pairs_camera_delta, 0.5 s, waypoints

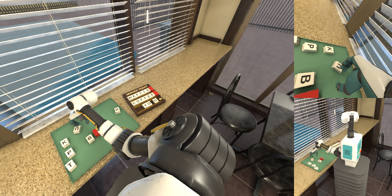R -406 159 708, 0 69 72, -99 11 -10, 42, tips 15 18 124, 24 75 125, 6 75 125, -10 40 66, -21 39 59. Base. Head -56 46. Camera 677, 0 -70 -72

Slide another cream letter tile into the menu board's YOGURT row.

position x=+4 y=-2 z=+2 rotation rx=-0.1 ry=-0.1 rz=+0.2 grip=+1 thumb thumb_x=-1 thumb_y=+0 thumb_z=+0 index index_x=+0 index_y=+0 index_z=+0 middle middle_x=+0 middle_y=+0 middle_z=+0 ring ring_x=+0 ring_y=+0 ring_z=+0 little little_x=+0 little_y=+0 little_z=+0 | base forward=+17 left=+42 turn_left=+0.2 | head pan=+0.1 tilt=+0.0
